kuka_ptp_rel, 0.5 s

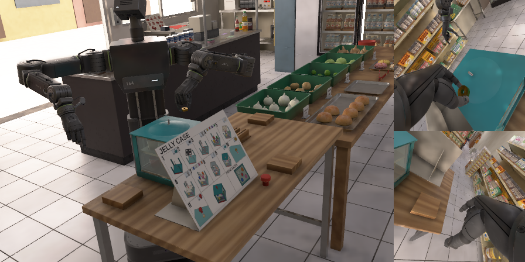R joints 98 61 -105 100 82 -46 18, 573 -258 228, 0 0 -100, 90 43 0, 46, tips 12 -1 104, 13 79 106, 5 36 62, -8 33 55, -18 33 50. L joints 68 58 -58 117 91 -71 -9, 461 150 282, 0 1 -100, -42 91 1, 13, tips 13 -21 105, 12 -57 105, 6 -38 52, -8 -35 47, -18 -35 43. Torso joints 772. Base. Camera 1929 5 763, -92 12 -37, 16 98 -8

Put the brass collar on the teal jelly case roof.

R: PTP_REL {A1 0.05, A2 0.05, A3 0.00, A4 0.16, A5 -0.12, A6 -0.04, A7 0.15}
R: GRIP(46.2)
L: PTP_REL {A1 -0.04, A2 -7.79, A3 -2.85, A4 -0.21, A5 -7.16, A6 0.15, A7 7.01}
L: GRIP(0.0)
